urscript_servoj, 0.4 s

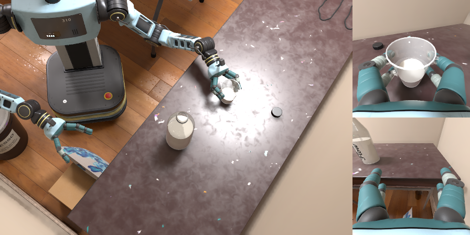R joints 92 37 -95 99 -143 16 -34, 622 30 105, 65 71 -25, 74 -68 0, 112, tips 18 -67 131, 19 66 131, -19 66 131, -19 -66 131. L joints -3 32 53 105 -128 54 -111, 468 651 64, 92 32 -24, 33 -94 0, 64, tips 19 40 131, 19 -40 131, -19 -37 132, -19 38 131. Torso joints 431. Camera 1103 247 1434, -37 11 -92, 17 98 5
servoj([1.5998, 0.6531, -1.6655, 1.7215, -2.4976, 0.2872, -0.5899]) # right
rq_move(0) # right
set_thumb([0.018, -0.067, 0.131]) # right
set_index([0.019, 0.066, 0.131]) # right
set_middle([-0.019, 0.066, 0.131]) # right
set_ring([-0.019, -0.066, 0.131]) # right
servoj([-0.0548, 0.5561, 0.9286, 1.8271, -2.2326, 0.9376, -1.9384]) # left
rq_move(109) # left
set_thumb([0.019, 0.040, 0.131]) # left
set_index([0.019, -0.040, 0.131]) # left
set_middle([-0.019, -0.037, 0.132]) # left
set_ring([-0.019, 0.038, 0.131]) # left
set_torso([0.431])

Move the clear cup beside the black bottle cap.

set_thumb([0.019, -0.066, 0.130]) # right
set_middle([-0.019, 0.067, 0.131]) # right
servoj([-0.0579, 0.5460, 0.9242, 1.8216, -2.2416, 0.9229, -1.9405]) # left
rq_move(147) # left
set_thumb([0.019, 0.033, 0.131]) # left
set_index([0.019, -0.032, 0.131]) # left
set_middle([-0.019, -0.031, 0.131]) # left
set_ring([-0.019, 0.032, 0.131]) # left
